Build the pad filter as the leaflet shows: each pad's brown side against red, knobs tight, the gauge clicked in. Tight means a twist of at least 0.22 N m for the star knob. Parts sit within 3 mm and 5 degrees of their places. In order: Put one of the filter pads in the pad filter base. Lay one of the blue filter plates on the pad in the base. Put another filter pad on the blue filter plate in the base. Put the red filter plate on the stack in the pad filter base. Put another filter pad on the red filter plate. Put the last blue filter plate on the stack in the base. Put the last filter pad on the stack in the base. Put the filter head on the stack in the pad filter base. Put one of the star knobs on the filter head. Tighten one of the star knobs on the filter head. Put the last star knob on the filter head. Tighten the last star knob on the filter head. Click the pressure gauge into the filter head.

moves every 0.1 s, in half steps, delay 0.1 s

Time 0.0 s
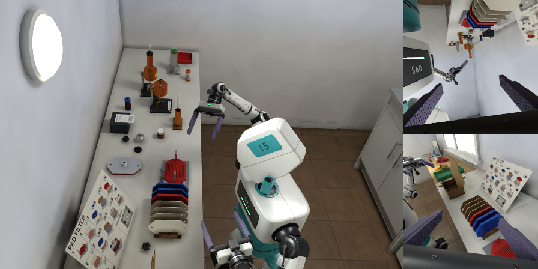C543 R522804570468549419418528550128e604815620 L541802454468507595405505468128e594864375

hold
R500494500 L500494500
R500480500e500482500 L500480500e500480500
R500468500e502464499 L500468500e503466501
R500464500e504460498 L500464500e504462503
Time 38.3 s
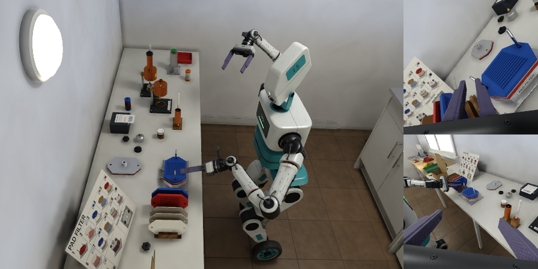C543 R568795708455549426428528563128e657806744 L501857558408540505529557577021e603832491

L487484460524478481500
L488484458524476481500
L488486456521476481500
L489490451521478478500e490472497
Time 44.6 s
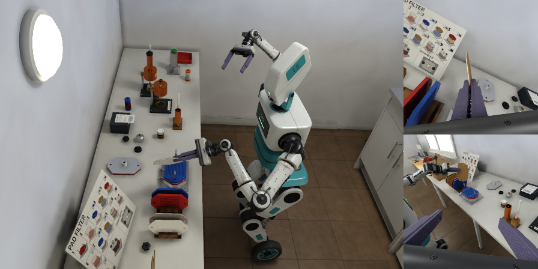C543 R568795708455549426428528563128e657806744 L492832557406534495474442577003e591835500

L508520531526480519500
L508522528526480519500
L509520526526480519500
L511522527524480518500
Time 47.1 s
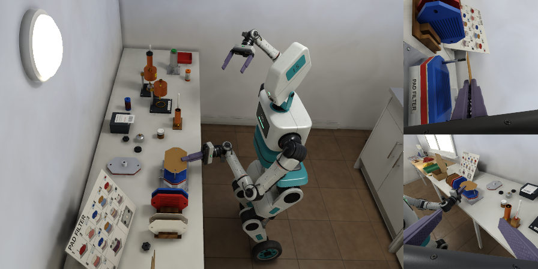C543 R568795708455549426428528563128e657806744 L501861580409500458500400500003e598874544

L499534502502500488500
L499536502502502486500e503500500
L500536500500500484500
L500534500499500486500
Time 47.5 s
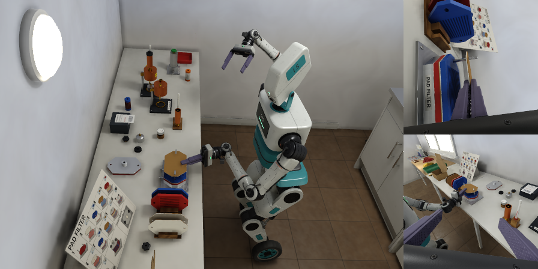C543 R568795708455549426427528563128e657806744 L501868580410508457491400499003e599874545

L500530500501500490500
L500516500
L500504500500500497500
hold
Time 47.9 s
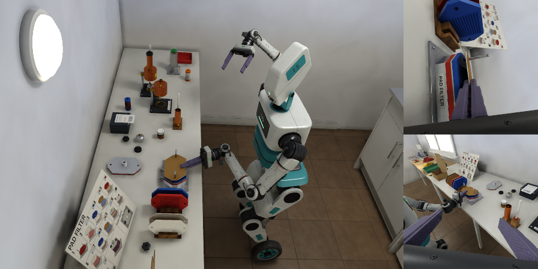C543 R568795708455549426428528563128e657806744 L501873580411514457484401500003e600875545

hold
L500500500502500501510
hold
hold
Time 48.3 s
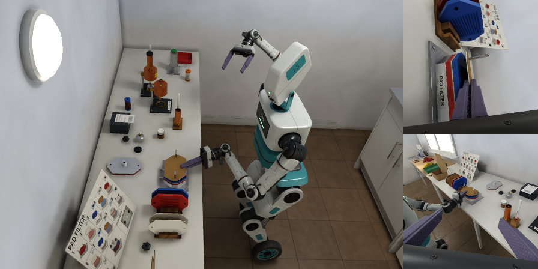C543 R568795708455549426428528563128e657806744 L501873580411514457484401499003e600875545

hold
hold
L500502500
L503502503
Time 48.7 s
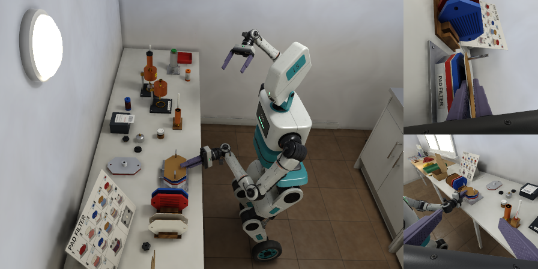C543 R568795708455549426428528563128e657806744 L501873580411514457485401499013e600875545

L521500510
L540496518e530520517
L549492523497502497500e534520518
L546486520495504496500
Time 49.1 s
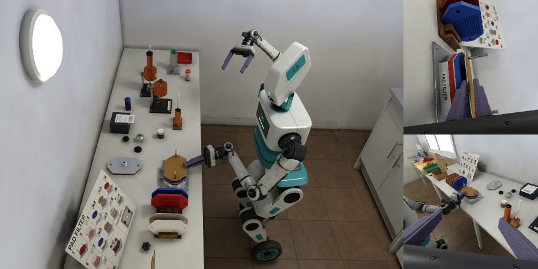C543 R568795708455549426427528563128e657806744 L508872583410515458484401500013e605878548

L523482504488508493500
L500482484478514486500
L487480476474518484500
L485480474474518481500
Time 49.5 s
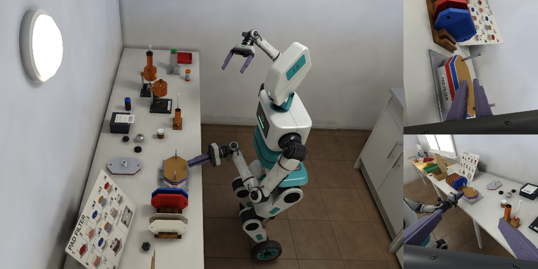C543 R568795708455549426427528563128e657806744 L510867581408518466474405518013e605877541

L485478474474518481500e483478449
L487478476473518482500e480474446
L485480474473518482500
L485480474476520482500
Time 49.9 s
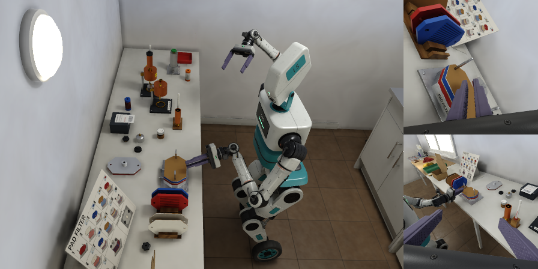C543 R568795708455549426428528563128e657806744 L506863575407525475466415541013e601871530

L487480476476520482500
L486480473474520481513
L485482472474520481500
L486484470476520482500e487454447
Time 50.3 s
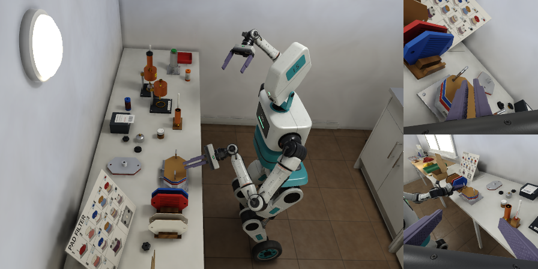C543 R568795708455549426428528563128e657806744 L504859570407533482463429559013e598864520

L487484468477522484500
L487484468477522484500
L487486468477522481500
L486486467477524481500
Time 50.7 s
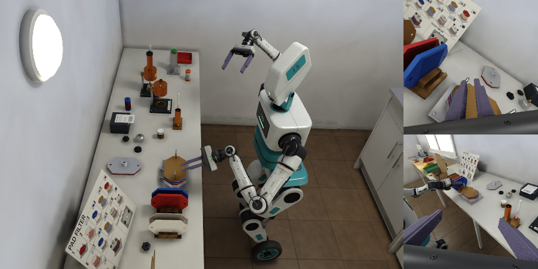C543 R568795708455549426427528563128e657806744 L501856563410543491466446577026e597853508

L486486467479524482500
L488490464479522482500
L488490461478522479500
L488492458481524476500
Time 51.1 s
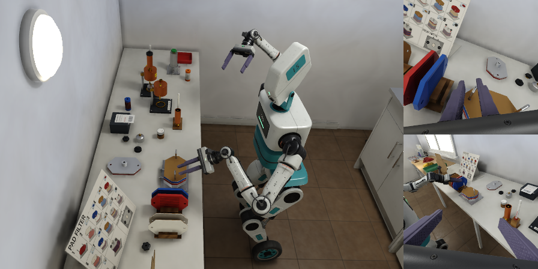C543 R568795708455549426428528563128e657806744 L497853554418557499476467591026e597842500

L490494455482522475500
L491496451484522476500
L493498450485522474500
L493498447485520472500
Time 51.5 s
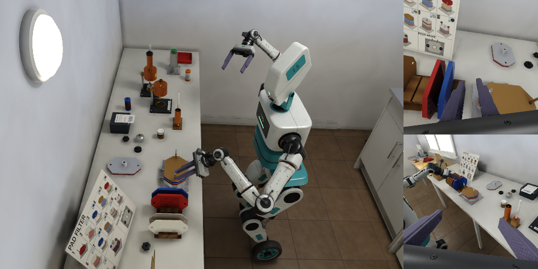C543 R568795708455549426428528563128e657806744 L496852544428570503485480597026e596832495

L494500442485518472500
L496504439486516470500
L496508436486512467500e472460508
L496508439486510467500
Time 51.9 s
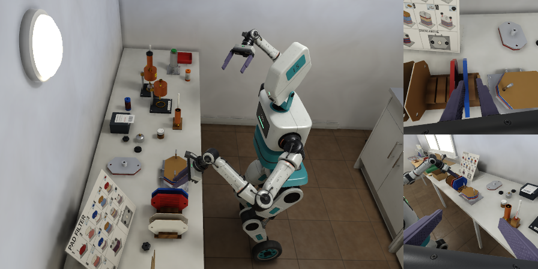C543 R568795708455549426428528563128e657806744 L494853529450586502495494600026e591824496

L498506449489508475500
L500504463493504484500
L501502480495502491500
hold
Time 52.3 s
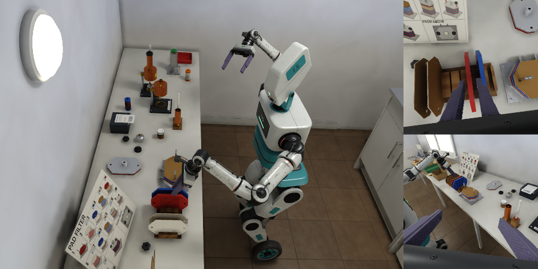C543 R568795708455549426428528563128e657806744 L494854523460592500498499600026e587820498

hold
L498500499
hold
L497502500
L492516501
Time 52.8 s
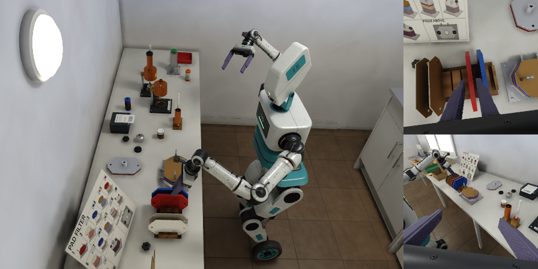C543 R568795708455549426428528563128e657806744 L494854523460591499498500600026e587820499

L486534498
L481544497499498502500
L478548498
L479542500
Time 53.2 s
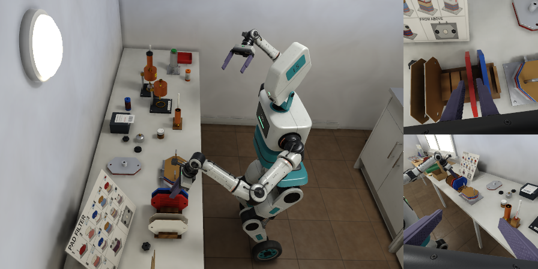C543 R568795708455549426428528563128e657806744 L491861522459591499497500600026e586823500

L484534500
L493518499
L497506500
hold
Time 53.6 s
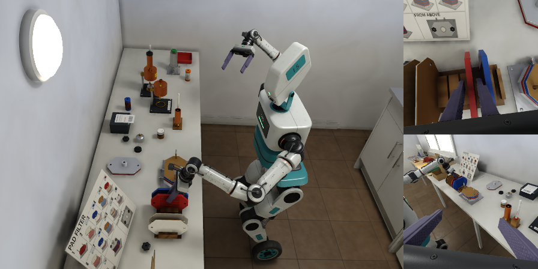C543 R568795708455549426427528563128e657806744 L488867522459591499497500600026e585825502

L500500500500500500474
hold
hold
hold
hold
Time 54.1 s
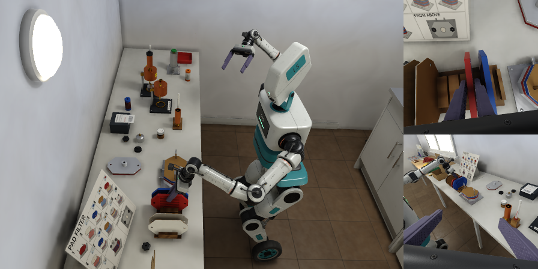C543 R568795708455549426428528563128e657806744 L488867522459591499497500600012e585825502

hold
L501496498
L507474501
L514444502
L520416501
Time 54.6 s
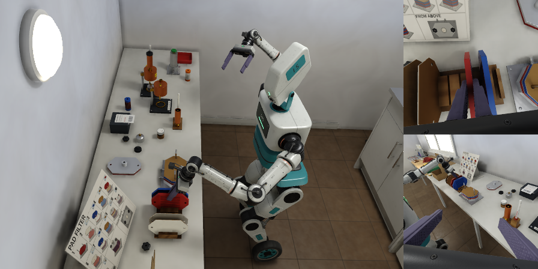C543 R567795708455549426428528563128e657806744 L490859522459591499497500600012e585823501

L526400501
L528392500
L526396506499502502500e500452494
L513420519489510509500
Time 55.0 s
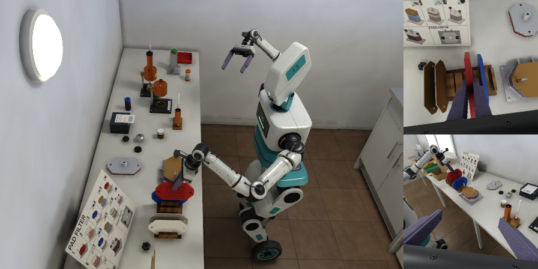C543 R567795708455549426427528563128e657806744 L496837523458591498498502600012e585814500

L501448533482518516500
L492470540479520519500
L488480542479522522500
L488488542479522522500
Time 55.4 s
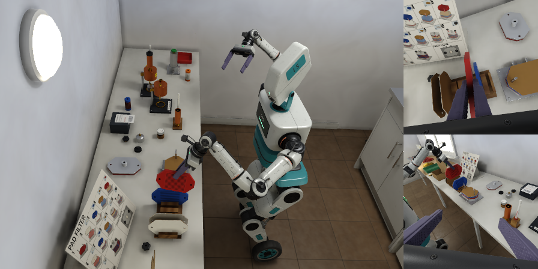C543 R567795708455549426428528563128e657806744 L494831532444582491513519597012e585812499

L489492541479522522500
L491494542479522522500
L494498542478522520500
L494502542478522520500
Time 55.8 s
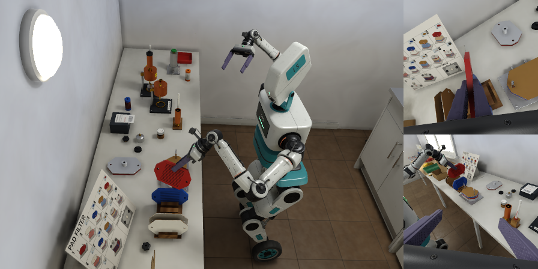C543 R567795708455549426428528563128e657806744 L492830541429570489524538590012e586815499

L494504542478522520500
L495506540479522522500
L498508540479522522500
L499510538478522520500
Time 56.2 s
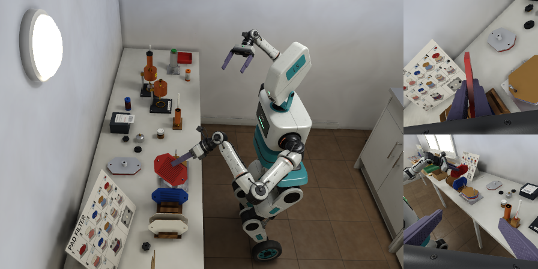C543 R567795708455549426428528563128e657806744 L491831549419558491529554579012e587818498

L502510538478522520500
L503514537478522520500
L505514538478522520500
L505516538478522520500
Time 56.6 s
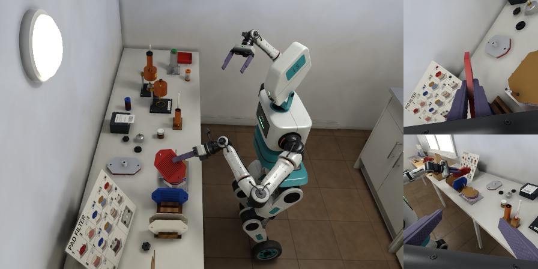C543 R567795708455549426427528563128e657806744 L492834557410543497532571563012e590823497

L508518538478522523500e518518491
L509520536478522523500
L510522535478522520500
L511522533478522520500
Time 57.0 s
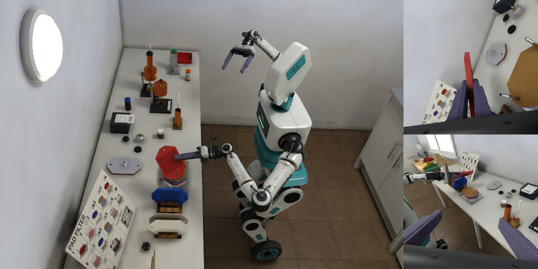C543 R568795708455549426428528563128e657806744 L493839566404528507528585544012e594827495

L511524533479522522500
L513528534479522522500
L513530534476522522500
L514530533476520522500
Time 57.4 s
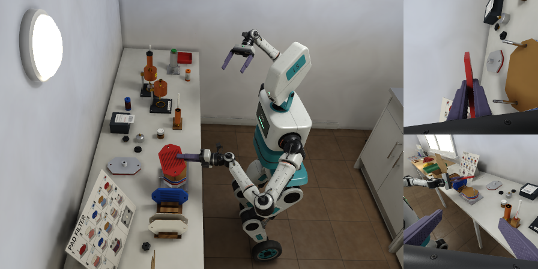C543 R567795708455549426428528563128e657806744 L496845573403514520519595525012e598833494

L516534531478520520500
L516536531479522522500
L514534530479522522500
L513528524483516517500e509514502
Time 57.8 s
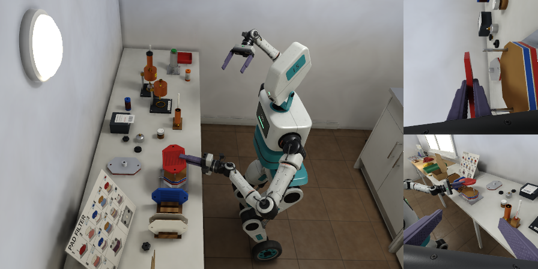C543 R567795708455549426427528563128e657806744 L500854581407502536504600505012e603839495

L510520519487512513500e503508503
L505510509492506506500
hold
hold
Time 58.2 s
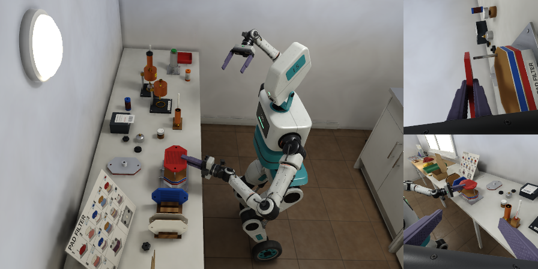C543 R567795708455549426428528563128e657806744 L501856583408500539500600500012e603840495

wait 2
L498496499
hold
L500496500
hold
